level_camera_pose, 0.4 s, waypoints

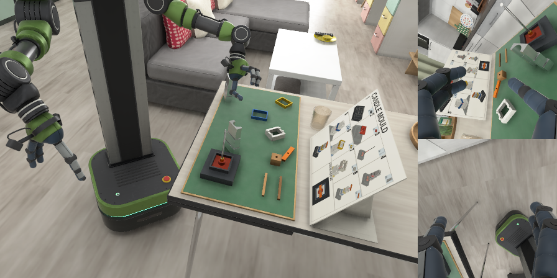R -351 568 529, 5 99 -12, -92 9 39, 126, tips 0 -75 146, 12 74 147, -12 74 147. L 172 565 936, 26 25 -93, -51 86 8, 62, tips 0 40 139, 12 -39 140, -12 -39 140. Base. Camera 1518, 4 65 76, 100 -6 0
R412642382505599488408509539126t500500500i500500500m500500500 L543641484526525407449586508062t500500500i500500500m500500500 B500500500

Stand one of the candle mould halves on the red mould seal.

L543644505518561423469578554068t500504505i500497504m500497504
